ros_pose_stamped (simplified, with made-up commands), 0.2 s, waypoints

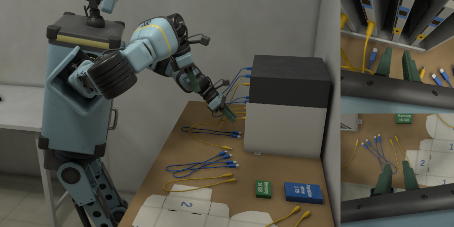R 375 -298 1216, 38 -1 -93, -1 -100 1, 22. L 579 39 953, 68 -21 -70, -29 -96 1, 22. Base. Camera 222 -1498 1632, 5 92 -39, 100 -6 -2
right_pose: {position: {x: 0.3752, y: -0.2982, z: 1.2159}, orientation: {x: 0.981, y: -0.002, z: 0.193, w: 0.007}}
right_gripper: {position: 0.0219}
left_pose: {position: {x: 0.5792, y: 0.0388, z: 0.9530}, orientation: {x: 0.913, y: -0.135, z: 0.381, w: 0.059}}
left_gripper: {position: 0.0217}
base: {forward: 0.0000, left: 0.0000, turn_left: 0.000}

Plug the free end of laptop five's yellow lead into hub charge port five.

right_pose: {position: {x: 0.3749, y: -0.2982, z: 1.2165}, orientation: {x: 0.981, y: -0.002, z: 0.194, w: 0.007}}
left_pose: {position: {x: 0.5540, y: 0.0024, z: 0.9309}, orientation: {x: 0.914, y: -0.127, z: 0.382, w: 0.054}}
